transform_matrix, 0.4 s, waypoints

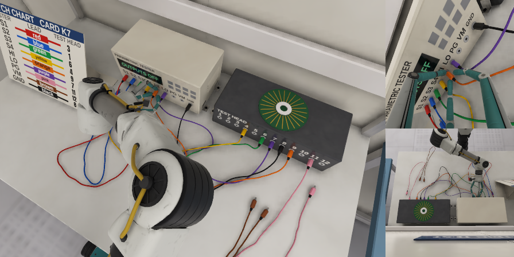R 744 69 58, 80 -1 -60, -60 1 -80, 22, tips 0 -17 199, 15 8 199, -15 10 200. Base. Camera 386 -288 724, 40 21 -89, 47 -88 0
matrix: -0.008 -0.600 0.800 0.744 -1.000 0.005 -0.006 0.069 -0.001 -0.800 -0.600 0.058; gripper: 0.022; thumb: 0.000 -0.017 0.199; index: 0.015 0.008 0.199; middle: -0.015 0.010 0.200
base: 0.000 0.000 0.000

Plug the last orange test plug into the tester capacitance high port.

matrix: -0.013 -0.580 0.815 0.741 -1.000 0.005 -0.013 0.070 0.004 -0.815 -0.580 0.057; gripper: 0.023; thumb: 0.000 -0.017 0.200; index: 0.016 0.011 0.200; middle: -0.015 0.009 0.200
